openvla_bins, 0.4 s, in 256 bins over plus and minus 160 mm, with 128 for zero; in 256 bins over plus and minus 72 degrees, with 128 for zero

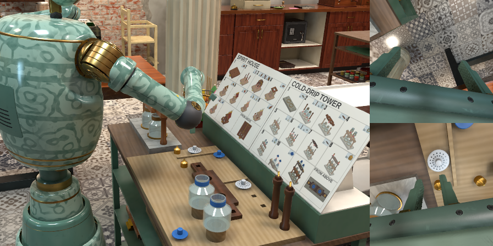R 23 22 1682, -3 92 38, 33 37 -87, 31. L -506 -288 1914, -2 93 37, -96 -13 26, 110. Base. Camera 1520, 2 -93 -37

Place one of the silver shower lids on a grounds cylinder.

139 158 128 128 128 128 72 128 128 128 128 128 128 255 128 128 128
